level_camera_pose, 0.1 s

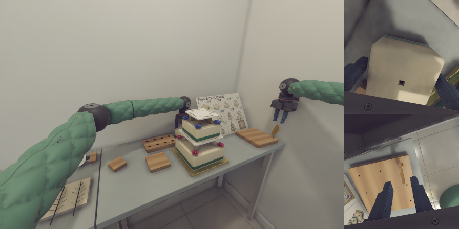R 659 313 728, 0 100 0, 34 0 -94, 30. L 76 424 785, 0 100 0, 75 0 -67, 110. Base. Head 4 20. Camera 466, 0 35 94, 100 0 0
R665578432500600500534500406030 L519606446500600500575500433110 B500500500 E500500

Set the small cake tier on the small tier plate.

L519606446500600500575500433087
